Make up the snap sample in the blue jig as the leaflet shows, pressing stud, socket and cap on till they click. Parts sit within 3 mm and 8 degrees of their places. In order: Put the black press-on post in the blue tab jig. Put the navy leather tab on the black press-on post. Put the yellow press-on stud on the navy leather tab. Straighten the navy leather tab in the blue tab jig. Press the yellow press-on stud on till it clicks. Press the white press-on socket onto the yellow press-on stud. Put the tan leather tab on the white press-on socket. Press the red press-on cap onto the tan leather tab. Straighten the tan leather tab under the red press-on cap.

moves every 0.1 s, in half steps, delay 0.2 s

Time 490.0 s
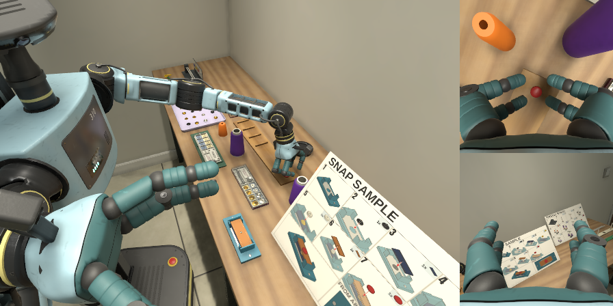C541 R492552280600507504502522403112t519434631i519566631m481566631r481434631e427621259 L546667410522595479432500427026t519521609i519479609m481479609r481521609e462607447

L498528501t500498499i500503498m500504498r500497498
L497518502t500499500i500501500m500500501r500499500
Lt500498499i500503499m500503499r500497499
Lt500501501i500499501m500499501r500501501
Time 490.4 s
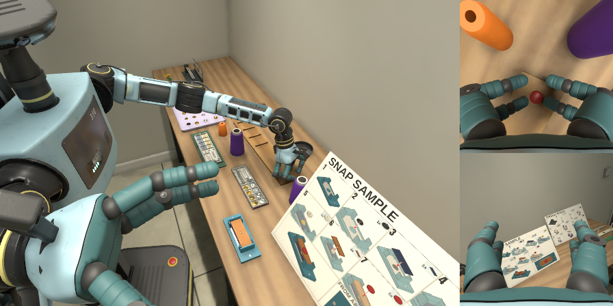C541 R492552280600507504502522403112t519434631i519566631m481566631r481434631e427621259 L547672410523595479433500426020t519519608i519482608m481482608r481518608e462608445

Lt500499500i500501500m500502500r500499500
Lt500500501i500499501m500500501r500501501
Li500499501m500500501r500501501
Lt500496501i500504501m500504501r500496501
hold
Lt500495500m500505500
Lt500495500i500505500m500505500r500495500
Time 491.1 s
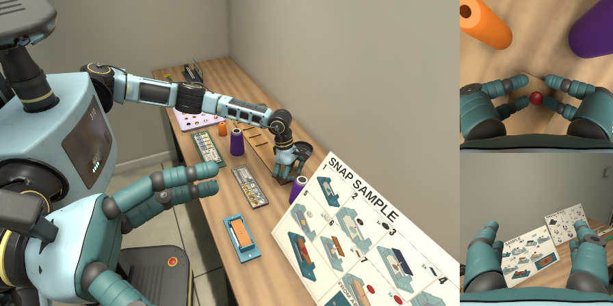C541 R492552280600507504502522403112t519434631i519566631m481566631r481434631e427621259 L547673410523595479433500426018t519517609i519483609m481483609r481517609e461609445

Lt500495500i500505500m500499500r500501500
Lt500495500i500505500m500499500r500501500
Lt500495500i500505500
Lt500495500i500505500
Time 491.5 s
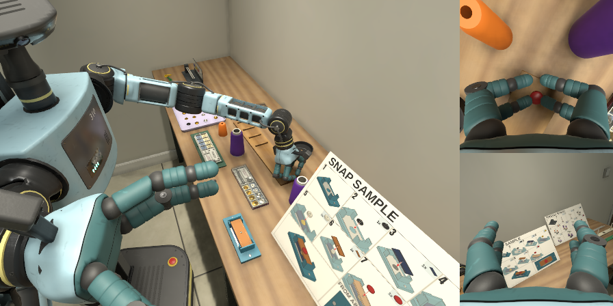C541 R492552280600507504502522403112t519434631i519566631m481566631r481434631e427621259 L547673410523595479433500426006t519511609i519489609m481486609r481514610e461609445

Lt500499500i500501500m500501500r500499500
Lt500499498i500502498m500504498r500496498
L498496501t500500498i500501498m500503498r500497498
L498488501t500499498i500503497m500504498r500496498
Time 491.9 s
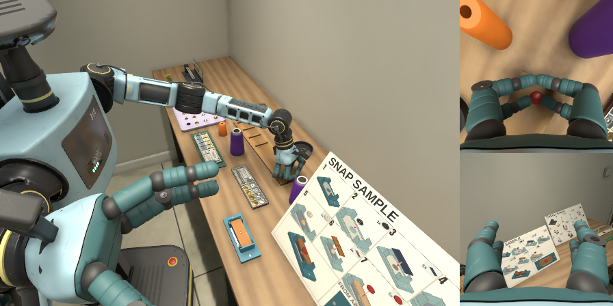C541 R492552280600507504502522403112t519434631i519566631m481566631r481434631e427621259 L547673410523595479433500426000t519506610i519493609m481486609r481515609e461609445

L498480501t500500499i500500499m500502499r500498499
L497474502
L497476502
Lt500499500i500502499m500504498r500496498
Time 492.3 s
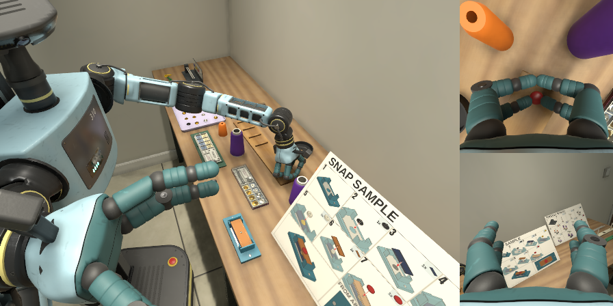C541 R492552280600507504502522403112t519434631i519566631m481566631r481434631e427621259 L547671410523595479433500426000t519507608i519493608m481486609r481514609e462608445

Lt500497498i500505496m500507495r500493495
L498496501t500496498i500506496r500492495
Lt500497498i500504497m500506496r500494496
Lt500500501i500500501m500502499r500498499
hold
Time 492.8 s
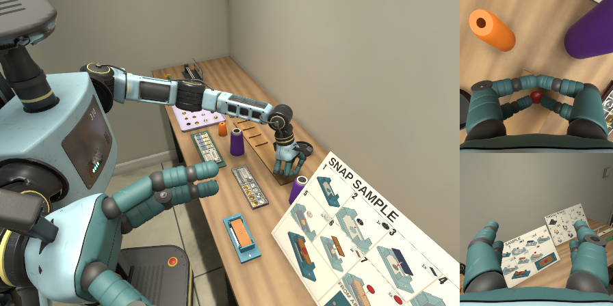C541 R492552280600507504502522403112t519434631i519566631m481566631r481434631e427621259 L547668410523595479433500426000t519506607i519494607m481487609r481514609e462607446

L494496499
L483484492503500498500
L468470480507498496500i500501499
L443464461509498492500
L419464438510496489500e480512549
L405468421510496489500e481516534
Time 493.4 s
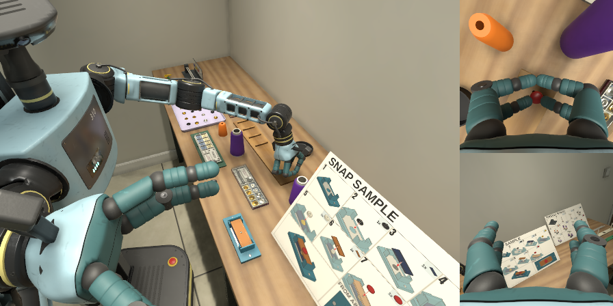C541 R492552280600507504502522403112t519434631i519566631m481566631r481434631e427621259 L545666409524595481433502426000t519507609i519493608m481487609r481514609e461607449

L405472409505496490500
L413476399
L417480392497498499500
L423488386495498503500
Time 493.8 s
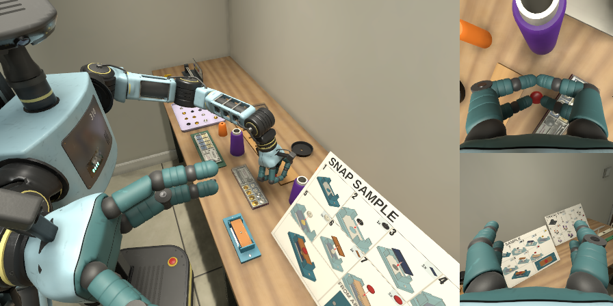C541 R492552280600507504502522403112t519434631i519566631m481566631r481434631e427621259 L531660397531594487435511425000t519507609i519493608m481487609r481514609e458609456

L427492385494500509500
L432498382494500513500
L438504383499500517500
L442514385504498521500
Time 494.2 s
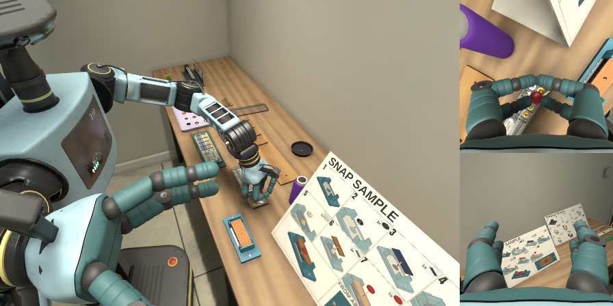C541 R492552280600507503502522403112t519434631i519566631m481566631r481434631e427621259 L518658377531594486436509424000t519507609i519493608m481487609r481514609e459611450

L444522393508498523500
L457532420508498519500
L471538452506500513500
L487530480503500505500
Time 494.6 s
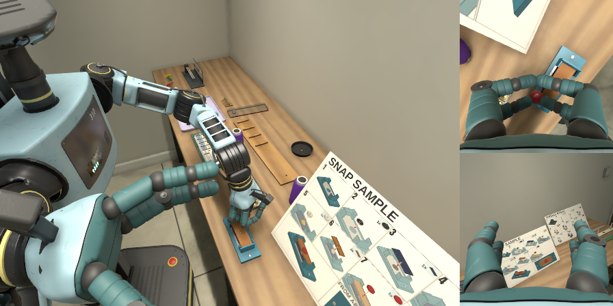C541 R492552279600507503502522403112t519434631i519566631m481566631r481434631e427621259 L508660358520597487436503423000t519507609i519493608m481487609r481514609e462611433

hold
hold
hold
hold
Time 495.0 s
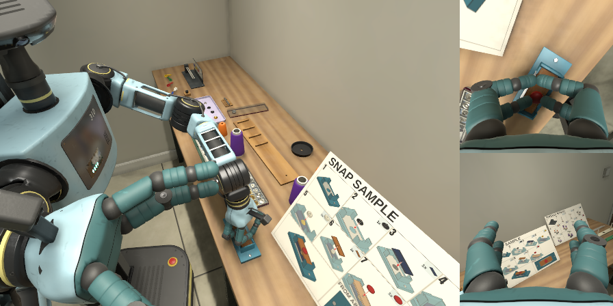C541 R492552280600507503502522403112t519434631i519566631m481566631r481434631e427621259 L504666351515598491436502423000t519507609i519493608m481487609r481514609e461612425

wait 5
L498502501
L498504501499500503500
L498504501
L498504501
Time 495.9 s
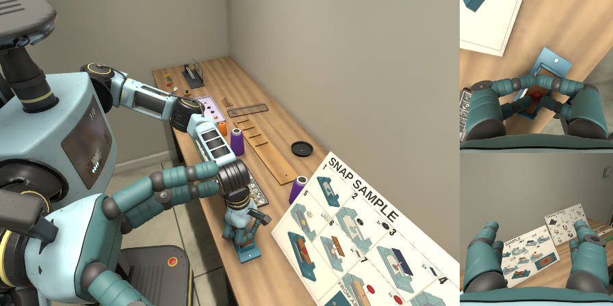C541 R492552280600507504502522403112t519434631i519566631m481566631r481434631e427621259 L504666351515598490436502423000t519507609i519493608m481487609r481514609e461612425

L498506501
L498510501
L498512501
L498512501
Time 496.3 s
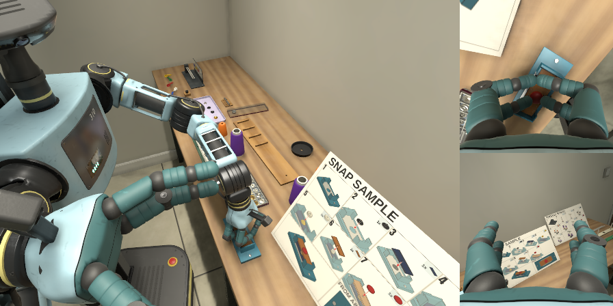C541 R492552280600507504502522403112t519434631i519566631m481566631r481434631e427621259 L505667351513599490436501423000t519507609i519493608m481487609r481514609e461612424

L500516500
L500520500
L502522499
L503522501r500498500
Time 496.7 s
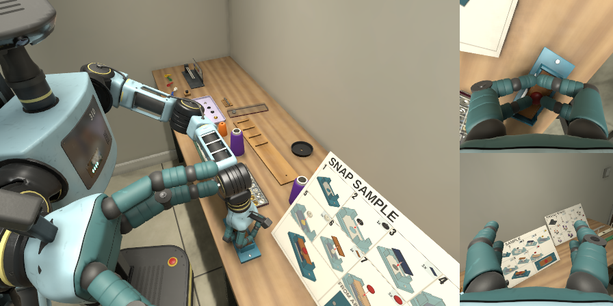C541 R492552280600507504502522403112t519434631i519566631m481566631r481434631e427621259 L505669351513599490436501423000t519507609i519493608m481487608r481514608e461613424

L503522501
L504522502t500499499i500503498m500505499r500496500
L502520503t500499500m500505500
L501520504
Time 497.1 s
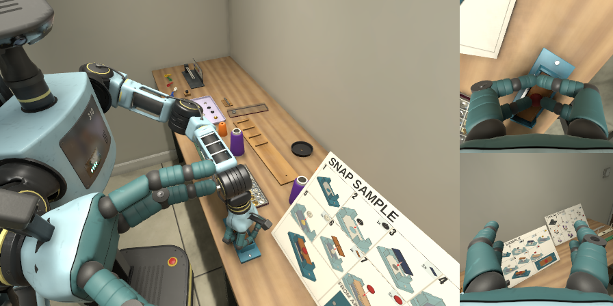C541 R491552280600507504502522403112t519434631i519566631m481566631r481434631e427621259 L505670351513599490436501423000t519506607i519493608m481486607r481514607e461613423

Li500502499
hold
L501512504
L499506506
L499498506
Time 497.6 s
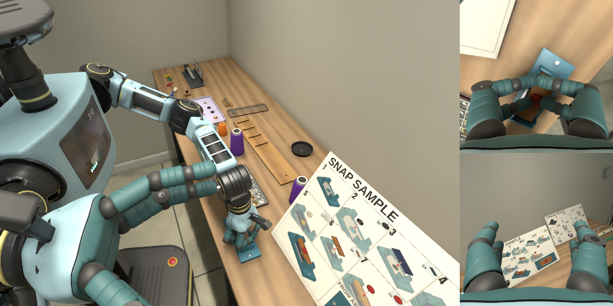C541 R491552280600507504502522403112t519434631i519566631m481566631r481434631e427621259 L505670351513599490436501423000t519506607i519494608m481486607r481513606e461613423

L496494505i500501499
L496494505t500501500i500499500m500503500r500498500
hold
Lt500499500i500501500m500502499
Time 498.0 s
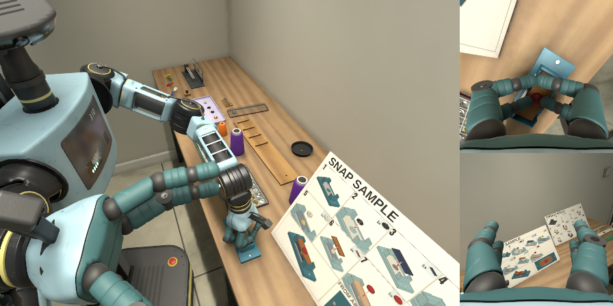C541 R492552279600507504502523403112t519434631i519566631m481566631r481434631e427621259 L505669351513599491436501423000t519507608i519493608m481487608r481514608e461613424

L498498501t500498499i500503498m500504498r500496498
L498498501
Lt500499500i500501499m500502499r500497499
hold
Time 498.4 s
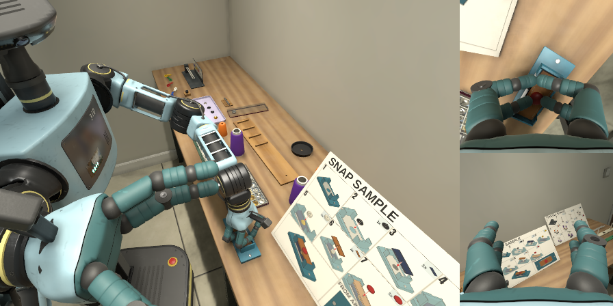C541 R492552280600507504502522403112t519434631i519566631m481566631r481434631e427621259 L504669351513599490436501423000t519507608i519493608m481487609r481514608e461613424

Lt500501500i500499500r500498499
Lt500505501i500496501m500499500r500500499
Lt500509501i500492501m500497500r500502500
Lt500509501i500491501m500496500r500503501
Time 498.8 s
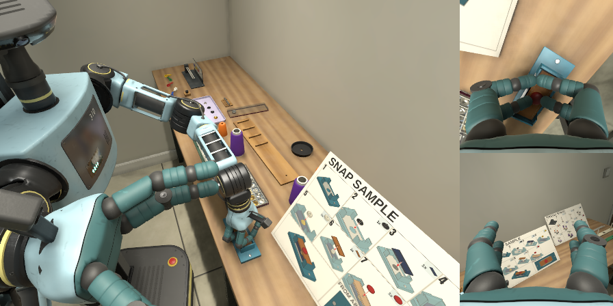C541 R492552280600507504502522403112t519434631i519566631m481566631r481434631e427621259 L504669351513599490436501423000t519507608i519492608m481487609r481514609e461613424

Lr500503501
hold
hold
hold
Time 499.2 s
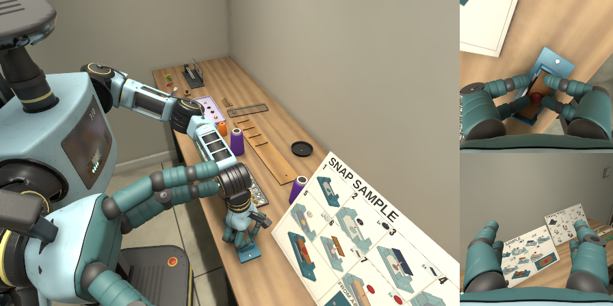C541 R492552280600507504502522403112t519434631i519566631m481566631r481434631e427621259 L504669351513599490436501423016t519517609i519484609m481483609r481516609e461613424

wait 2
L498480501t500510502i500490502m500491502r500510502
L497458502e503492501
L493430507t500508501
L483414514i500496500
L472402523
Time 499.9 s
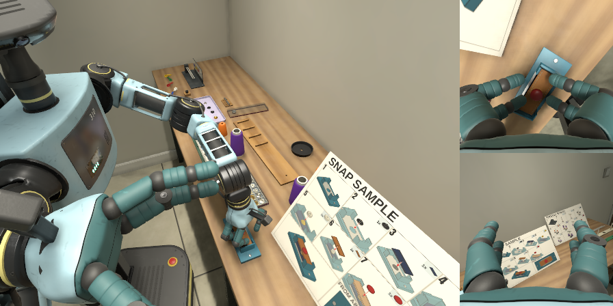C541 R492552279600507504502522403112t519434631i519566631m481566631r481434631e427621259 L504665351513599490436501423033t519525611i519476611m481476610r481524611e461612425

L460400531
L452406536
L450414537
L457432533
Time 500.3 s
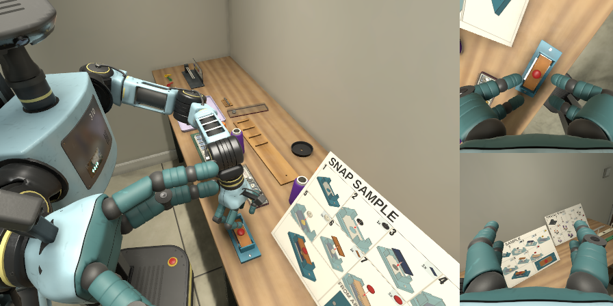C541 R492552280600507504502522403112t519434631i519566631m481566631r481434631e427621259 L500648355514598490436501423036t519526611i519474611m481474611r481526611e463608429

L467448526
L479470516
hold
hold
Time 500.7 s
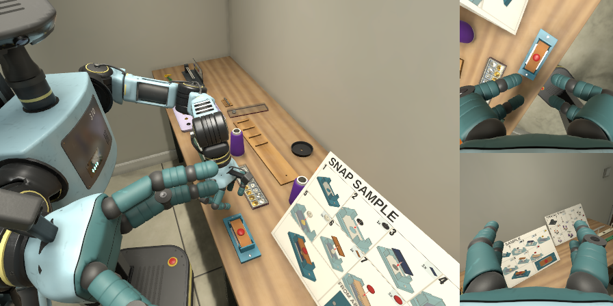C541 R492552280600507504502522403112t519434631i519566631m481566631r481434631e427621259 L494638359514598490436501423036t519526611i519474611m481474611r481526611e464604436

hold
hold
hold
hold
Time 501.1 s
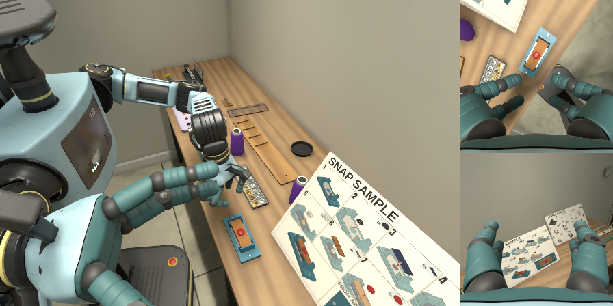C541 R492552279600507504502522403112t519434631i519566631m481566631r481434631e427621259 L493636360514599490436501423036t519526611i519474611m481474611r481526611e464604436

hold
hold
hold
hold
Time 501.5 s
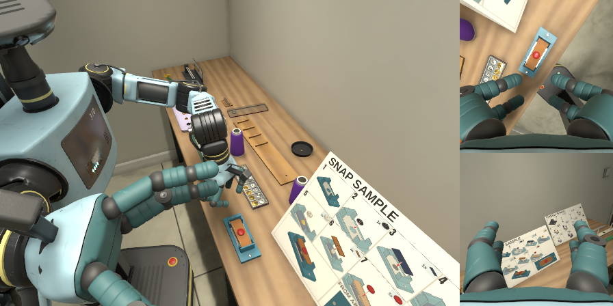C541 R492552280600507504502522403112t519434631i519566631m481566631r481434631e427621259 L493636360513599490436501423036t519526611i519474611m481474611r481526611e464604436

done
